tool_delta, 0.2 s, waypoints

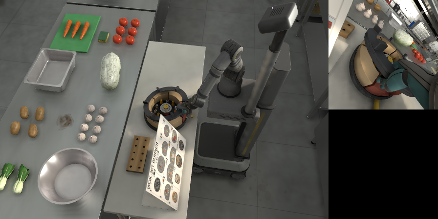R 88 1452 937, 8 99 -6, -79 10 60, 0, tips 12 44 99, 18 40 103, 4 32 98. Base. Camera 1560, -1 83 56, 100 1 0

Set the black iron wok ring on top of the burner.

R500497507498499498500t508524484i497479487m500499500 B500500500
